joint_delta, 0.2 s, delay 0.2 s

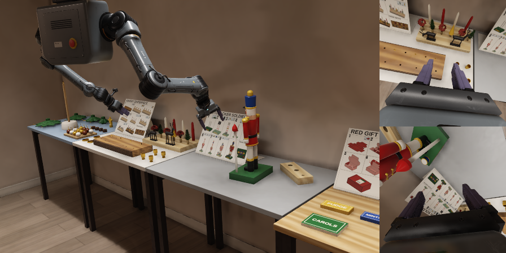R joints -28 35 21 104 -44 -40 6, 377 -497 1082, 49 -8 -87, -56 73 -39, 93. L joints 56 50 -112 100 12 -38 -96, 514 203 1079, 71 -20 -68, -27 -96 0, 47. Torso joints 755. Base. Camera -1334 -1356 1532, 84 49 -23, 49 -87 -7

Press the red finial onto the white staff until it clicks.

R609552419471443351514500 L500500500500499500500500 B500500500
